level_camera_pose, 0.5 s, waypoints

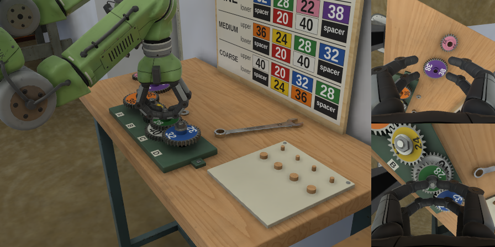R -74 404 798, 0 100 0, 100 0 -8, 12, tips 19 -15 131, 18 14 131, -18 6 128, -18 -6 127. L -185 360 1155, 0 100 0, 65 0 76, 55, tips 18 35 135, 18 -36 135, -18 -35 135, -18 35 135. Base. Camera 466, -3 47 88, 100 7 0
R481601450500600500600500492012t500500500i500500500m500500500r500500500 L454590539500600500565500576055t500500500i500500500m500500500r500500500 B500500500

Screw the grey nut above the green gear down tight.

R484601450500600500591500542019t500496500i500504501m500504500r500496501 Li500500501
